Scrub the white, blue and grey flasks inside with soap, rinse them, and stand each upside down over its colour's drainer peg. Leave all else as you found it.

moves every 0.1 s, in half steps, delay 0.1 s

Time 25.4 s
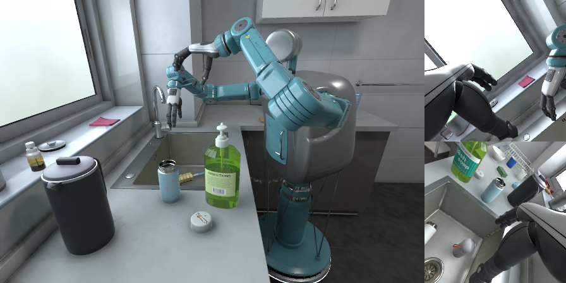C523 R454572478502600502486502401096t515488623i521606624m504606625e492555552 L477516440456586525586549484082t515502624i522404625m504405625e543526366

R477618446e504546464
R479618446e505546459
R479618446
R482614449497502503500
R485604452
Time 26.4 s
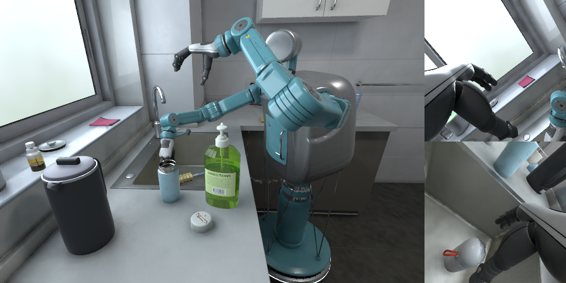C523 R446620456500600500485500401096t515488623i521606624m504606625e496574531 L477516440456586525586549484082t515502624i522404625m504405625e543526366

hold
R499520498t500502501i500498501m500497500
R499542498t500505501i500495501m500495500
R501554498t500504501m500495500
R501556498t500505501i500494500m500495500
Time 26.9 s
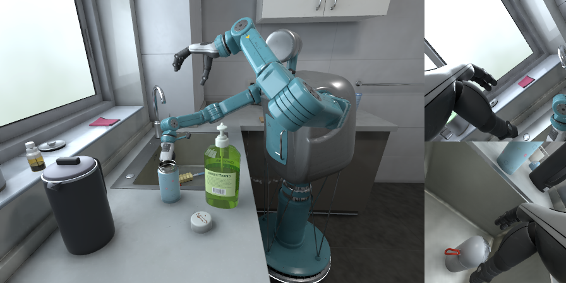C523 R446626456500600500485500401096t515491624i521602625m504603625e497576530 L477516440456586525586549484082t515502624i522404625m504405625e543526366

R501554498t500506500i500495500m500495500
R500548500i500495500m500495500
R500542500t500504500i500495500m500495500
R500536500t500505500i500495500m500495500
R500524500t500506500i500495500m500495500
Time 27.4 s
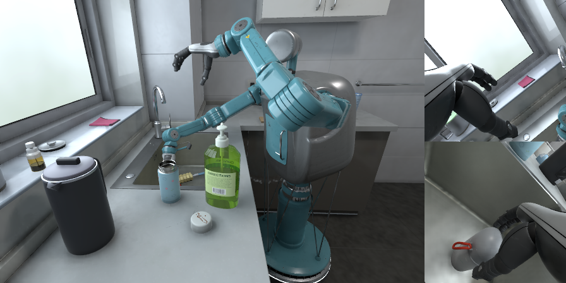C523 R447638456500600500485500401081t515498624i521593625m504595625e500581527 L477516440456586525586549484082t515502624i522404625m504405625e543526366

Ri500495500m500495500
Rt500505500i500495500m500495500
Rt500505500i500495500m500495500
Rt500505500i500495500m500495500
Rt500505500i500495500m500495500
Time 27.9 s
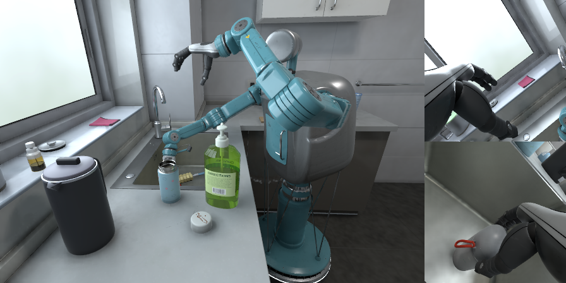C523 R447641456500600500485500401065t515507624i521586625m504587625e501581525 L477516440456586525586549484082t515502624i522404625m504405625e543526366

Rt500505500i500495500m500495500
Rt500505500i501500500m500495500
Rt500499500i500501500m500495500
Rt500507500i500495500m500498500
Rt501523497i499484499m500493499
Rt502539491i499475496m500489497
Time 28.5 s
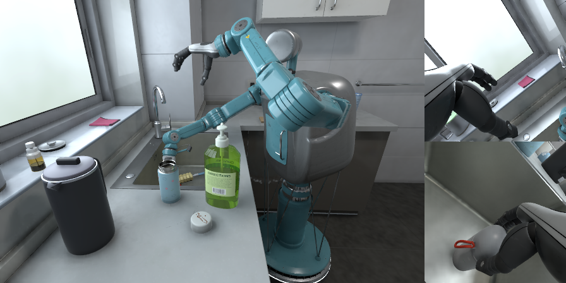C523 R447640455500600500485500401058t515510624i521583625m504582626e501581525 L477516440456586525586549484082t515502624i522404625m504405625e543526366

Rt503541490i499474495m500486497
Rt503541488i499472494m500484496
hold
Rt503541488
R500496500 Lt500503500i499498500m500497500
R500476500 L498500501t500508499i499493500m500492500
R500452500500502500500 L496502501t500510499i500493500m500489500
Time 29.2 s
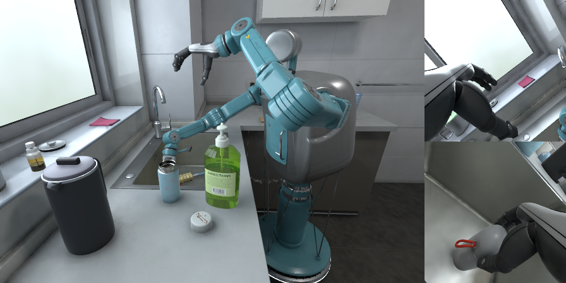C523 R447640456500600500485500401054t516513624i521582625m503582625e501581526 L477516440456586525586549484083t515502624i521404625m504404625e543526366

R500426500497508497500e485476529 Li500493499
R504410501491516490500e484474540 L496502501
R507402502484530480500 L496502501
R512404505477542471500 L494504502
R512404505474548468500 L494504502
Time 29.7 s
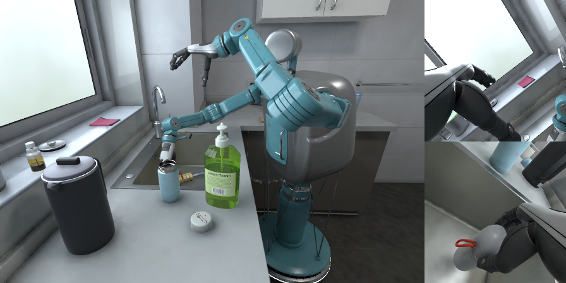C523 R448621455507600494473496404054t515513624i521582625m503582625e497577534 L476517440456586525586549484096t515512623i521396625m504394625e542526366

R512408507472548466500 L495504504
R514412506472548466500 L494504502
R514416506472548466500 L492504502
R515414508472548466500 L492506502
R517414510472548464500 L492506502
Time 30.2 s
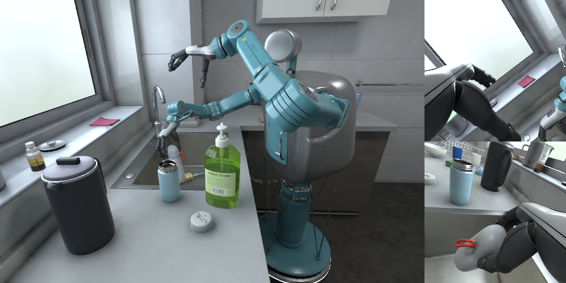C523 R452597456526589462432489427054t515513624i521582625m503582625e498577546 L475518441456586525586549484096t515512623i521396625m504393625e541527367

R519416509472548464500 L492506502
R519416509472548464500 L492504502
R521416509470548465500 L492504502
R521418509470548467500e505500517 L492504502
R522418511470548467500 L492506502
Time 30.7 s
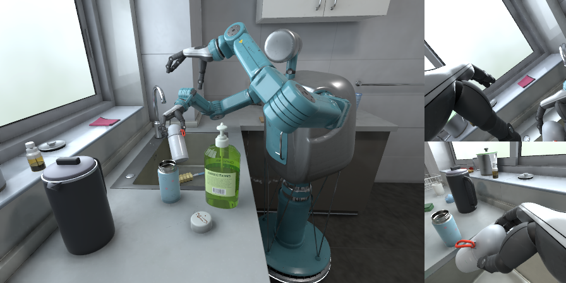C523 R457574457526566430406501466054t515513624i521582625m503582625e500579554 L472519441456586525586549484096t515512623i521396625m504393625e540528367

R524418512468546467500 L492504502
R526420512466546466500 L494504502
R524424512466546466500 L494504502
R524424512466546468500 L494504502
R526426512467546470500 L494502502
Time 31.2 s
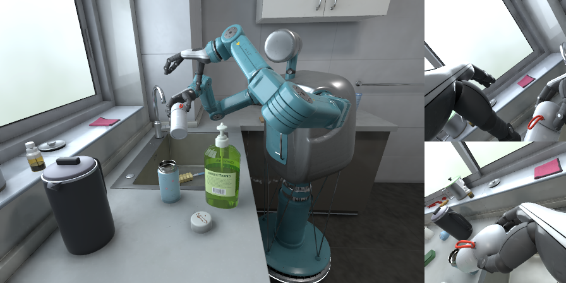C523 R462551460505537407403526505054t515513624i521582625m503582625e500579553 L470520442456586525586549484096t515512623i521396625m504393625e540529368

R526432512467544472500 L496502501
R524440512468540474500 L496502499
R519454509473530478500
R514468505481522484500 L498502501
R507482502490512492500
